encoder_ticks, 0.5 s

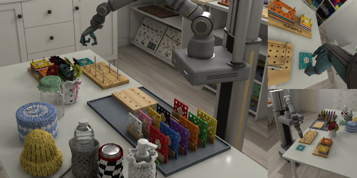R joints 32 48 6 70 -2 33 -6, 582 -262 109, -13 4 -99, 92 -37 -14, 14, tips 14 21 91, 14 57 92, 5 37 62. Torso joints 485. Base. Camera 846 1655 828, -23 -86 -45, -97 25 1
2416,2594,2117,2848,2021,2421,1975,14,14,21,91,14,57,92,5,37,62,485,0,0,2048

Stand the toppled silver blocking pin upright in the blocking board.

2660,2551,2400,3073,2103,2285,1547,11,14,23,91,15,54,92,6,37,62,485,0,0,2048
